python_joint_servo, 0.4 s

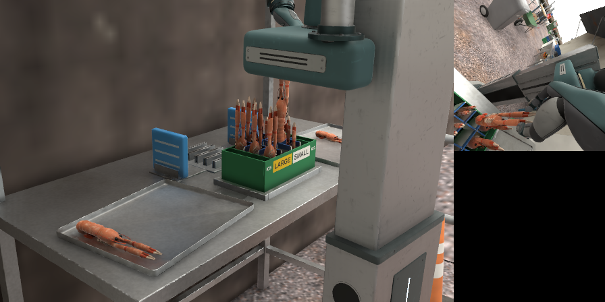R joints 30 27 125 68 145, 291 -123 334, 5 37 -93, -100 4 -4, 14, tips 16 27 124, 15 66 125, 6 44 63. Torso joints 916. Base. Camera -535 859 522, 69 -65 -32, -68 -73 0
arm.servo_j([0.518, 0.474, 2.190, 1.180, 2.534])
arm.gripper.move(0.014)
arm.move_thumb(0.016, 0.027, 0.124)
arm.move_index(0.015, 0.066, 0.125)
arm.move_middle(0.006, 0.044, 0.063)
torso.move(0.916)
base.move(0.000, 0.000, 0.000)

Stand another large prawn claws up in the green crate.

arm.servo_j([0.517, 0.529, 2.189, 1.126, 2.535])
arm.gripper.move(0.000)
arm.move_thumb(0.017, 0.037, 0.121)
arm.move_index(0.017, 0.055, 0.122)
